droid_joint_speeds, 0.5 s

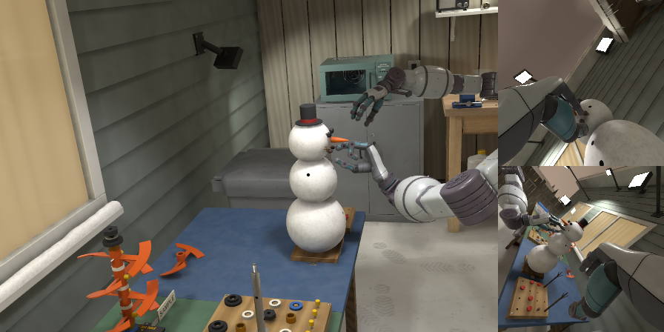R joints 50 67 -30 100 116 -45 -63, 718 -344 356, 46 32 -83, 33 80 49, 78, tips 21 9 153, 30 107 154, 6 107 154. L joints 73 40 -95 102 -80 -87 95, 750 105 348, 96 21 19, 11 34 -93, 9, tips 21 -37 153, 24 -79 155, 8 -54 93. Torso joints 535. Base. Camera 484 1828 914, 31 -90 -32, -95 -30 -10

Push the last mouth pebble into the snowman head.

[0.00, 0.00, 0.00, 0.00, 0.00, 0.00, 0.00, 0.34, 0.000, 0.000, 0.000, 0.000, 0.000, 0.000, 0.000, 0.000, 0.000, 0.00, -0.01, 0.01, -0.01, 0.00, 0.01, 0.01, 0.93, 0.000, 0.000, 0.000, 0.000, 0.000, 0.000, 0.000, 0.000, 0.000, 0.000, 0.000, 0.000, 0.000]
